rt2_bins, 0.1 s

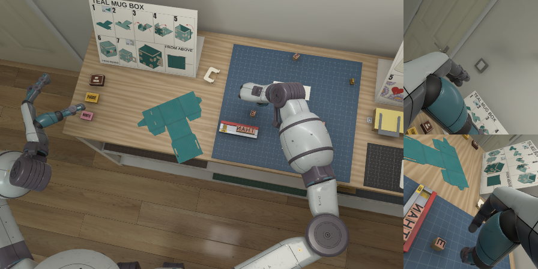R 813 -466 92, 19 -8 -98, 39 92 0, 18, tips 21 31 153, 23 85 155, 9 54 93. L 712 115 459, 75 -59 -30, -62 -78 -5, 119, tips 21 13 152, 30 -130 154, 6 -130 154. Base. Camera 303 -375 1483, 26 7 -96, 0 -100 -8

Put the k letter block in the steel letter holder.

0 132 127 127 125 122 141 216 128 128 128 128 128 128 128 128 128 128 128 128 128 128 128 0 128 128 128 128 128 128 128 128 128 128 128 128
